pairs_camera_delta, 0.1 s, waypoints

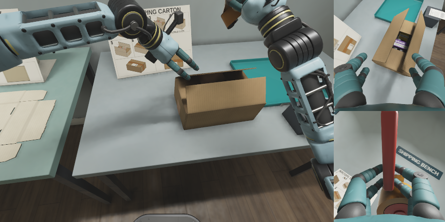R 165 -321 351, -43 -89 13, 81 -45 -38, 15, tips 18 -16 131, 19 15 131, -19 14 130, -19 -17 131. L 44 -154 499, 57 19 80, 52 67 -53, 93, tips 19 55 131, 19 -55 131, -19 -55 131, -19 55 131. Base. Head 0 52. Camera 548, 0 -62 -79

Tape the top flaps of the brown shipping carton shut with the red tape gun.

R: position x=+78 y=+25 z=+36 rotation rx=-17.6 ry=+12.6 rz=+7.9 grip=-14 thumb thumb_x=+1 thumb_y=+29 thumb_z=-15 index index_x=+0 index_y=-43 index_z=-36 middle middle_x=+0 middle_y=-42 middle_z=-33 ring ring_x=+0 ring_y=+44 ring_z=-33 | L: position x=-1 y=+0 z=-1 rotation rx=-0.2 ry=-0.1 rz=-0.5 grip=-1 thumb thumb_x=+0 thumb_y=+1 thumb_z=+0 index index_x=+0 index_y=+0 index_z=+0 middle middle_x=+0 middle_y=+0 middle_z=+0 ring ring_x=+0 ring_y=+0 ring_z=+0 | base forward=+0 left=+1 turn_left=+0.0 | head pan=-0.2 tilt=+0.0
